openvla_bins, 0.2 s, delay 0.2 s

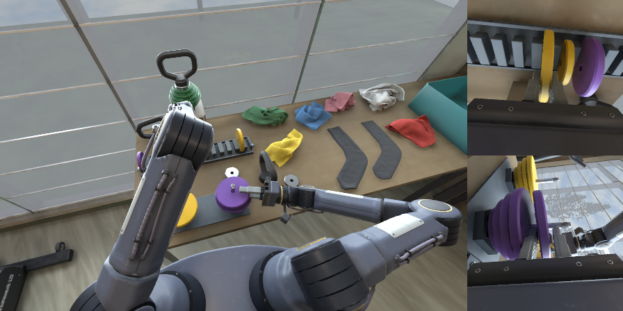R 32 130 707, -100 -7 7, -2 -60 -80, 23. L -184 -51 852, -6 40 92, -97 21 -16, 14. Base. Camera 756, 0 -60 -80

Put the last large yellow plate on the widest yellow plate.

141 128 128 126 140 119 51 129 124 114 128 128 128 0 128 128 128
